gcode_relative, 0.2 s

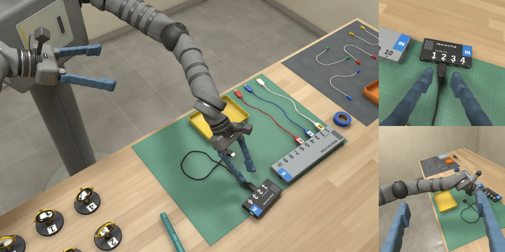R 422 -81 407, 52 77 -37, 83 -56 -2, 124. L 809 58 59, 65 -13 -75, -19 -98 0, 34. Camera 958 -537 1013, -32 54 -78, 84 54 2

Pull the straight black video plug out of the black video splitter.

T2 G91 G1 X13.7 Y-2.7 Z-16.5 A0.4 B0.4 C-0.2 S34.2
